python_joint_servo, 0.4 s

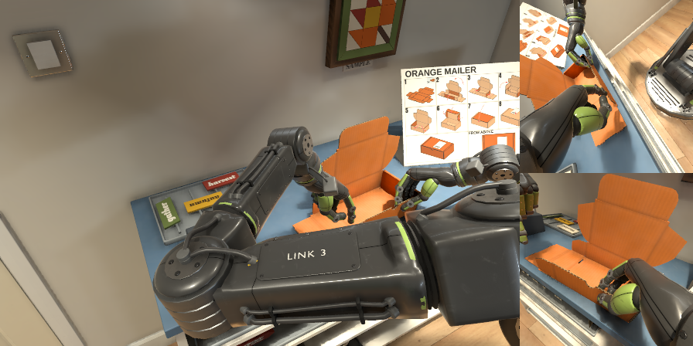R joints 11 43 -40 128 27 -50 51, 385 -66 52, 4 49 -87, 95 24 18, 0, tips 18 41 124, 26 54 125, 5 51 125, -13 48 121, -24 51 109. L joints 58 59 -64 116 93 -72 -38, 373 183 108, -1 13 -99, -2 99 13, 0, tips 32 -78 95, 29 -110 121, 5 -40 64, -10 -38 59, -22 -37 55. Torso joints 382. Base. Camera -55 514 620, 75 -33 -58, -42 -90 -4
right.servo_j([0.188, 0.748, -0.693, 2.234, 0.473, -0.872, 0.884])
right.gripper.move(0.000)
right.move_thumb(0.018, 0.041, 0.124)
right.move_index(0.026, 0.054, 0.125)
right.move_middle(0.005, 0.051, 0.125)
right.move_ring(-0.013, 0.048, 0.121)
right.move_little(-0.024, 0.051, 0.109)
left.servo_j([1.015, 1.026, -1.112, 2.031, 1.620, -1.259, -0.659])
left.gripper.move(0.000)
left.move_thumb(0.032, -0.078, 0.095)
left.move_index(0.029, -0.110, 0.121)
left.move_middle(0.005, -0.040, 0.064)
left.move_ring(-0.010, -0.038, 0.059)
left.move_little(-0.022, -0.037, 0.055)
torso.move(0.382)
base.move(0.000, 0.000, 0.000)

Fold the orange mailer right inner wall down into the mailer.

right.servo_j([0.169, 0.744, -0.695, 2.216, 0.462, -0.851, 0.885])
right.move_thumb(0.019, 0.073, 0.108)
right.move_index(0.020, 0.035, 0.115)
right.move_middle(0.005, 0.042, 0.120)
right.move_ring(-0.012, 0.046, 0.120)
right.move_little(-0.030, 0.051, 0.109)
left.move_little(-0.021, -0.037, 0.055)
